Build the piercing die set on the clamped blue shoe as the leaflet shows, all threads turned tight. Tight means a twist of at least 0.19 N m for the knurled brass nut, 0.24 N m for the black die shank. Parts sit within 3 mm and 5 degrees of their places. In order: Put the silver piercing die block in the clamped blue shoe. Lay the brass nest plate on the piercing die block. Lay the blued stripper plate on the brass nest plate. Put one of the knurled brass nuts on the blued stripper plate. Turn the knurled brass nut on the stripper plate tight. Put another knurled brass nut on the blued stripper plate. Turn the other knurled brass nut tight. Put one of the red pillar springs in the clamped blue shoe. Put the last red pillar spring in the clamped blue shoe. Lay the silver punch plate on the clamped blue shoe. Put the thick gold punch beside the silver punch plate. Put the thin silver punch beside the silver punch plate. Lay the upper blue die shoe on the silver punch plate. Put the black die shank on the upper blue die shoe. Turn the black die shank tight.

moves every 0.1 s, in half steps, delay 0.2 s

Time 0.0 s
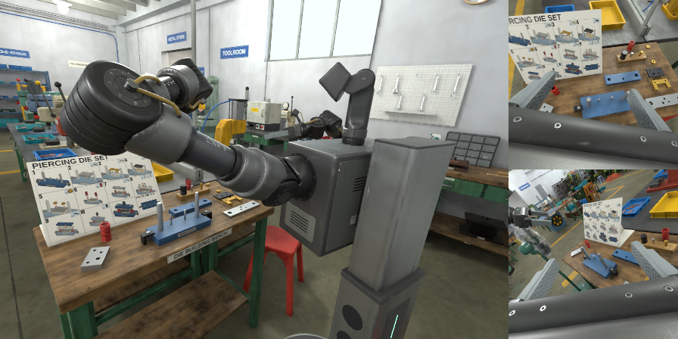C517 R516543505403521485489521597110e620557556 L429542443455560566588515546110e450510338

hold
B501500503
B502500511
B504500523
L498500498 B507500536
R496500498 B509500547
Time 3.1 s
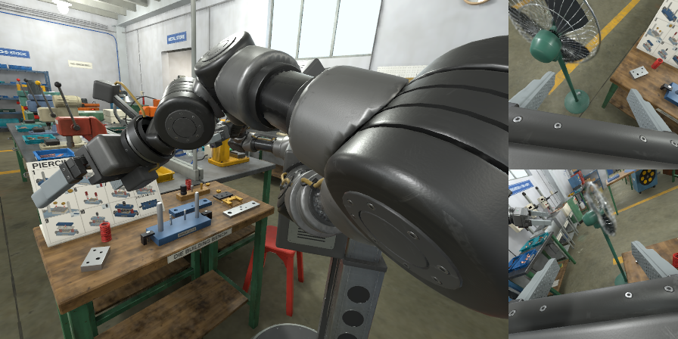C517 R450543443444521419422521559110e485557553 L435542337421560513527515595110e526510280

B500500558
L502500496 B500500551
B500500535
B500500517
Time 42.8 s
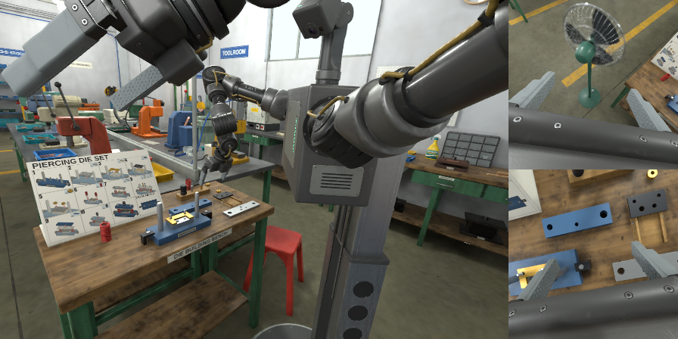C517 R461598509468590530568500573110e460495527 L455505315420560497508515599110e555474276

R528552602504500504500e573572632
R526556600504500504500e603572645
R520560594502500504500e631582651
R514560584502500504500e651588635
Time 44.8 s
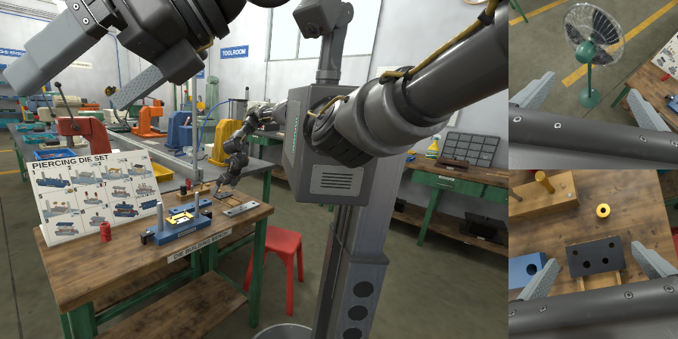C517 R466628550464587535569499573110e506529576 L455505315420560497508515599110e555474276

R494514506
R498506502
hold
hold
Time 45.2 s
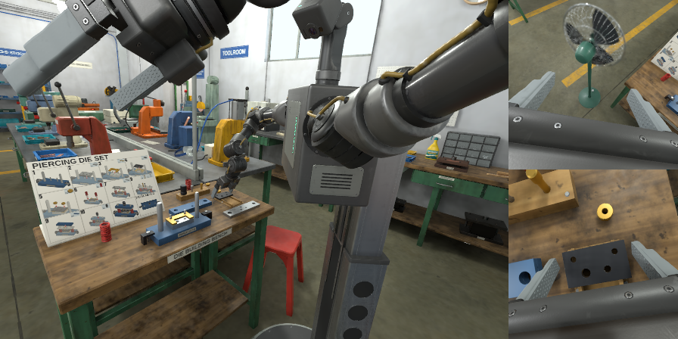C517 R464631551463587534569500573110e507530576 L455505315420560497508515599110e555474276

R500500500500500500460
R500500500500500500460
R500500500500500500460
R500500500500500500460
R500498500500500500490
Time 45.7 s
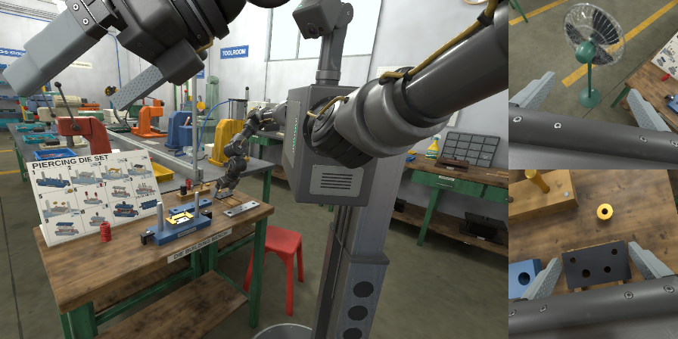C517 R464631551463587534569500573095e507530576 L455505314420560497508515599110e555474276

R500498500500500500490
R500498500500500500490
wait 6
R500498498
hold
hold
hold
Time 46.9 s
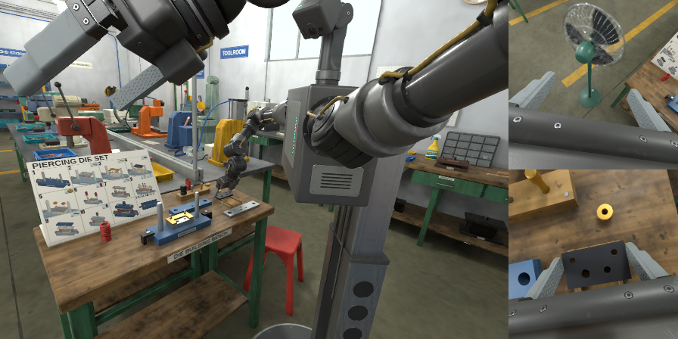C517 R464631551464587534569500573094e507530576 L455505315420560497508515599110e555474276

R502490500
R502480500
R500462498
R498446492
R492428478
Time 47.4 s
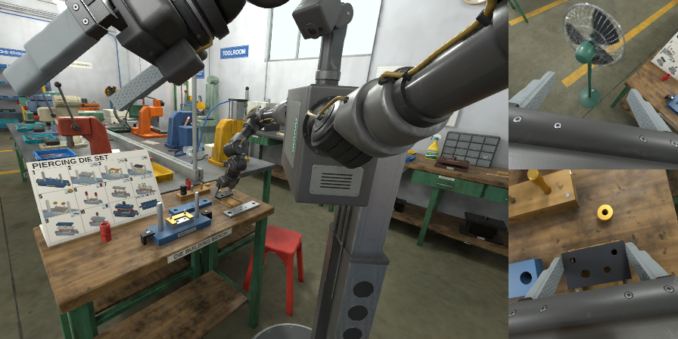C517 R464629551463587534569500573094e507529577 L455505315420560497508515599110e555474276

R486418464e442462476
R476412446e402444456
R468412432e374422427
R464418422e360402401
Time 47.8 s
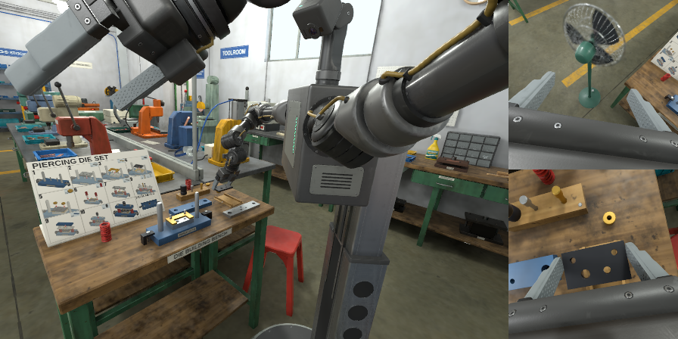C517 R463615546463587533569501573094e499522573 L455505315420560497508515599110e555473276

R462424416e367386381
R462432414e385382365
R462438410e407392362
R460444406e429414370
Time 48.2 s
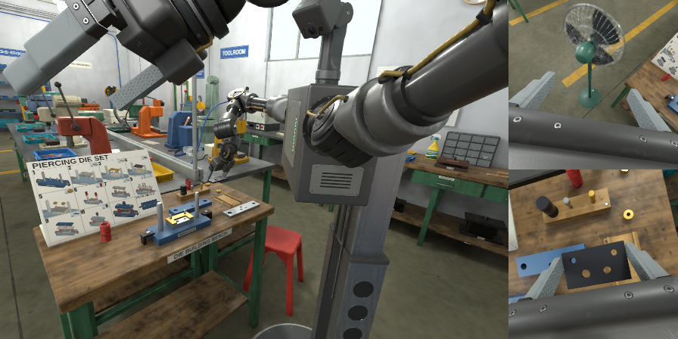C517 R456600531463587534569501573094e474502552 L455505314420560497508515599110e555474276

R460452402e445426372
R458460398e457434372
R455464396e467446378
R455476394e475468390
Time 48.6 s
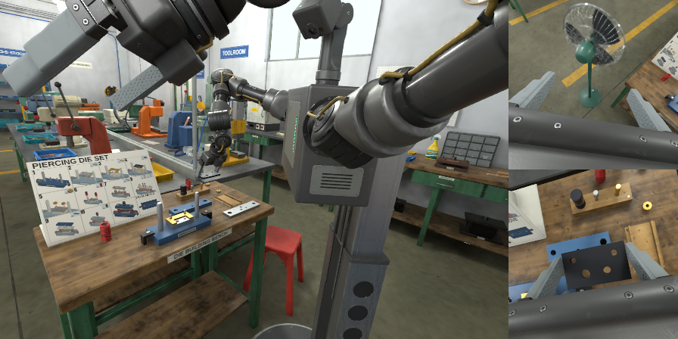C517 R449591515463587534569500572094e464490533 L455505314420560497508515599110e555473276

R455486394
R457504396
R456520398
R460544406
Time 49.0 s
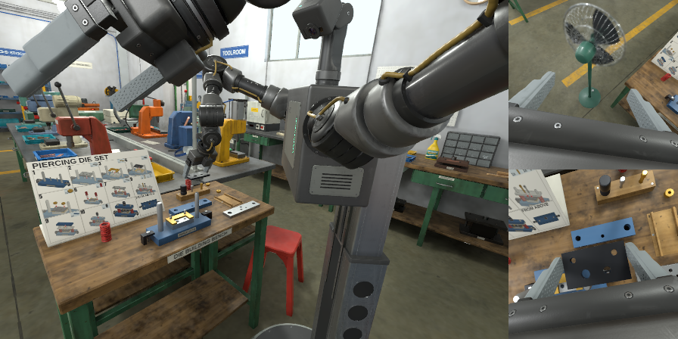C517 R440586492464587535569500572094e457483506 L455505314420560497508515599110e555474276

R464562416
R474578438e478572432
R482586458e482574448
R490578478e488566466
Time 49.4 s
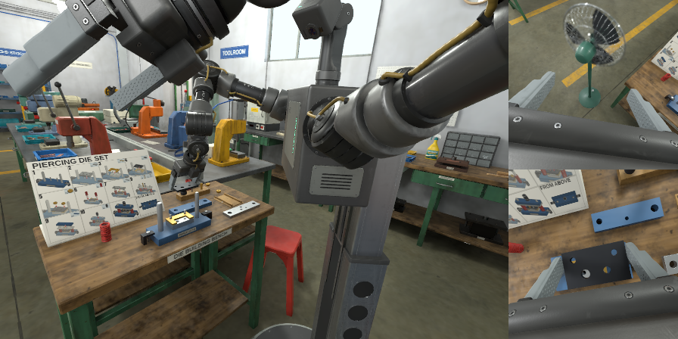C517 R433594476464587535569500572094e454490493 L455505314420560497508515599110e555474276

R496564490
R500544498
R502526500e496534506
R502510500
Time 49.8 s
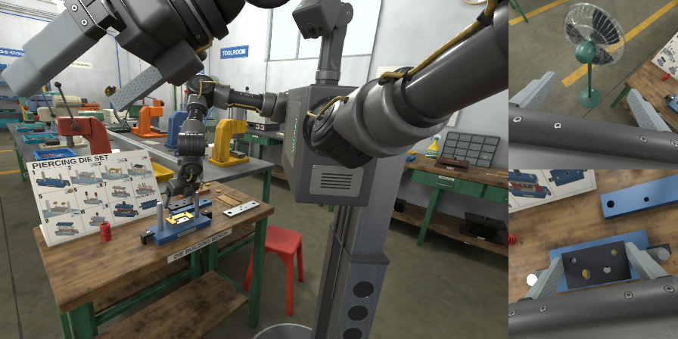C517 R430609469464587534569500572094e451504485 L455505314420560497508515599110e555474276

hold
hold
hold
R500498500
